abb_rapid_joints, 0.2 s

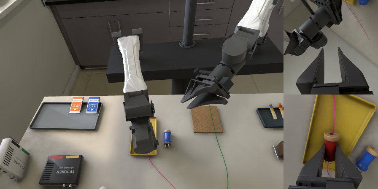R joints 7 57 55 70 89 -4, 496 -244 23, -3 1 -100, -20 98 2, 22. L joints 35 26 95 -6 77 51, 490 -91 200, 60 -69 -41, 19 62 -76, 30. Camera 870 -182 671, -67 -8 -74, -1 100 -10
T_ROB_R: MoveAbsJ [7.3,57.3,55.0,69.6,89.0,-4.0], vmax, fine, tool0;
T_ROB_R: g_MoveTo 22.2;
T_ROB_L: MoveAbsJ [35.3,26.1,94.9,-6.2,77.5,50.8], vmax, fine, tool0;
T_ROB_L: g_MoveTo 30.0;

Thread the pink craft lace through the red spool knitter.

T_ROB_R: MoveAbsJ [7.4,57.3,55.0,69.6,89.3,-3.9], vmax, fine, tool0;
T_ROB_R: g_MoveTo 12.2;
